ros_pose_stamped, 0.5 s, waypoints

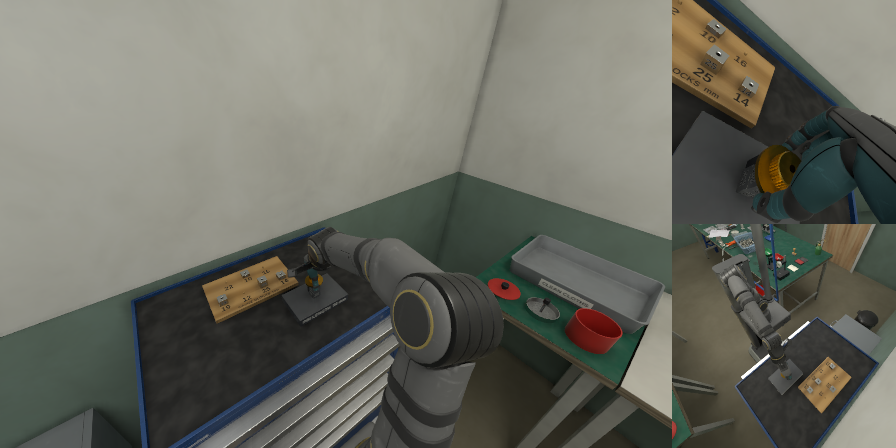R 490 -152 82, -2 2 -100, 95 -30 -3, 27, tips 11 12 104, 13 66 105, 6 37 53. Base. Camera 12 107 606, 69 -49 -53, -58 -82 0
pose: {position: {x: 0.4901, y: -0.1525, z: 0.0823}, orientation: {x: -0.807, y: -0.591, z: 0.005, w: 0.014}}
gripper: {position: 0.0275}
thumb: {thumb_x: 0.0110, thumb_y: 0.0116, thumb_z: 0.1044}
index: {index_x: 0.0133, index_y: 0.0661, index_z: 0.1053}
middle: {middle_x: 0.0056, middle_y: 0.0373, middle_z: 0.0531}
base: {forward: 0.0000, left: 0.0000, turn_left: 0.000}

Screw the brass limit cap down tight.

pose: {position: {x: 0.4894, y: -0.1569, z: 0.0868}, orientation: {x: -1.000, y: 0.010, z: -0.002, w: 0.000}}
gripper: {position: 0.0123}
thumb: {thumb_x: 0.0152, thumb_y: 0.0230, thumb_z: 0.1035}
index: {index_x: 0.0138, index_y: 0.0526, index_z: 0.1033}
middle: {middle_x: 0.0056, middle_y: 0.0370, middle_z: 0.0533}
base: {forward: -0.0001, left: 0.0000, turn_left: 0.000}
